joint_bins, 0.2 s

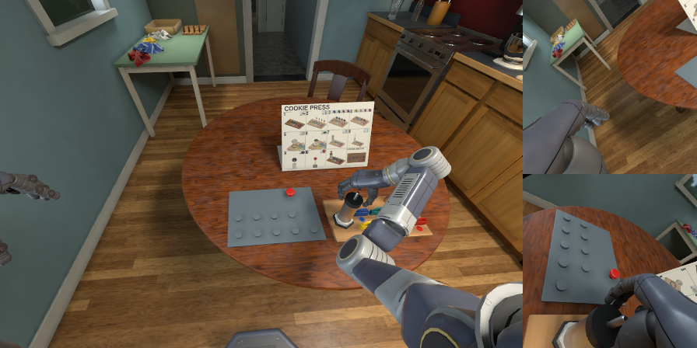R joints 15 43 32 71 19 -114 -91, 502 -350 903, 1 2 -100, 51 86 2, 61, tips 15 9 125, 23 84 126, 7 85 126, -10 41 65, -22 39 59. L joints 96 77 -40 122 91 -104 19, 322 369 1163, 0 0 -100, -100 0 0, 96, tips 15 12 123, 21 -106 124, 4 -106 125, -13 -107 122, -28 -104 102. Torso joints 611. Base. Camera 113 -6 1473, 68 -6 -73, -8 -100 0

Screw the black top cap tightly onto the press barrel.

150 132 89 110 152 124 118 161 128 128 128 128 128 128 128 128 128 128 128 128 128 128 128 128 129 128 128 128 128 129 255 128 128 128 128 128 128 128 128 128 128 128 128 128 128 128 128 128 128 128
